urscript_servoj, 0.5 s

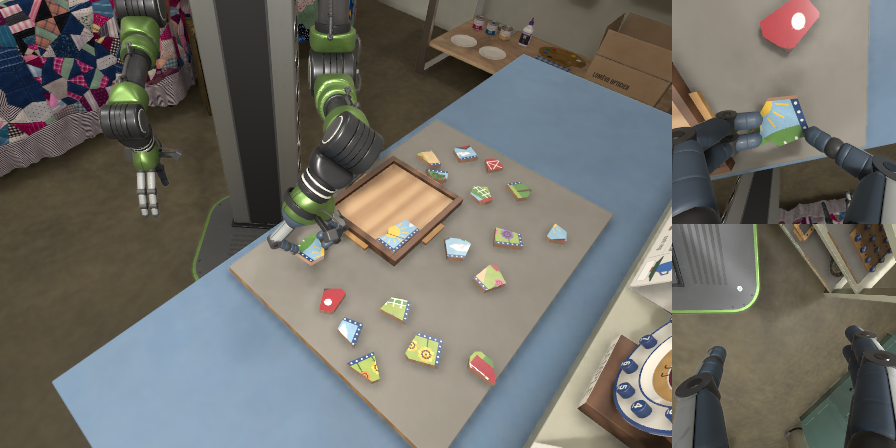R joints -8 -30 110 1 -106 1, 237 -196 714, 24 4 -97, 96 12 24, 126, tips 0 -75 146, 12 74 147, -12 74 147. L joints 7 0 108 37 -92 117, 489 206 865, 0 0 -100, 46 -89 0, 41, tips 0 29 129, 12 -29 130, -12 -29 130. Torso joints 646. Base. Camera 969 247 1496, -65 1 -76, -4 100 5
servoj([-0.1432, -0.5310, 1.9244, 0.0160, -1.8469, 0.0195]) # right
rq_move(0) # right
set_thumb([0.000, -0.075, 0.146]) # right
set_index([0.012, 0.074, 0.147]) # right
set_middle([-0.012, 0.074, 0.147]) # right
servoj([0.1280, 0.0087, 1.8929, 0.6491, -1.6047, 2.0469]) # left
rq_move(173) # left
set_thumb([0.000, 0.029, 0.129]) # left
set_index([0.012, -0.029, 0.130]) # left
set_middle([-0.012, -0.029, 0.130]) # left
set_torso([0.646])
set_base([0.000, 0.000, 0.0000])

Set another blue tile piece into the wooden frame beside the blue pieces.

servoj([0.5235, -0.0965, 1.9849, 0.7348, -1.9152, 1.6631]) # left
rq_move(203) # left
set_thumb([0.000, 0.018, 0.124]) # left
set_index([0.012, -0.021, 0.127]) # left
set_middle([-0.012, -0.021, 0.128]) # left
